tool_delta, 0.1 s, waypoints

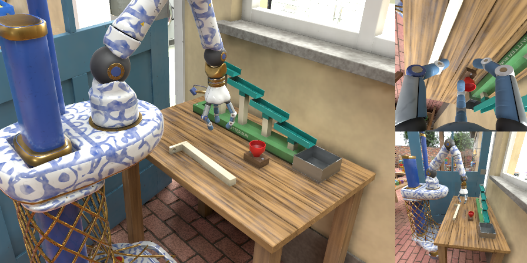R 83 656 1249, 8 100 -2, 81 -5 58, 53, tips 0 -34 147, 30 17 146, -30 17 147. Base. Camera 800, 1 48 88, 100 -1 0

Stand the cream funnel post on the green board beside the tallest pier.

R460447565514494498499t500500500i500500500m500500500 B500500500
